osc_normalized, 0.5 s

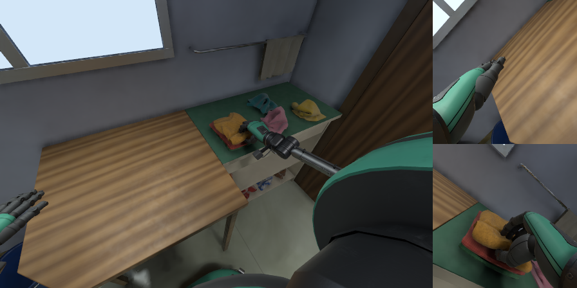R 525 -429 852, 57 2 -82, 82 3 57, 29, tips 15 25 124, 21 70 125, 4 69 125, -13 69 122, -27 70 110. L 434 291 892, 20 -4 -98, -94 25 -21, 29, tips 56 -104 74, 27 -144 97, 4 -153 102, -18 -145 97, -40 -122 85. Base. Head -29 43. Camera 97 -40 1374, 60 -35 -72, -48 -88 3

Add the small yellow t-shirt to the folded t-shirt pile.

[-0.203, -0.005, 0.100, 0.003, 0.021, 0.000, 0.24, -0.004, -0.024, 0.000, 0.000, 0.012, 0.000, 0.000, 0.019, 0.000, -0.004, 0.027, 0.002, -0.001, 0.027, 0.000, 0.000, 0.000, 0.000, 0.000, 0.000, 0.000, 0.39, 0.000, 0.000, 0.000, 0.000, 0.000, 0.000, 0.000, 0.000, 0.000, 0.000, 0.000, 0.000, 0.000, 0.000, 0.000, 0.000, 0.000, 0.000, 0.000, 0.000]
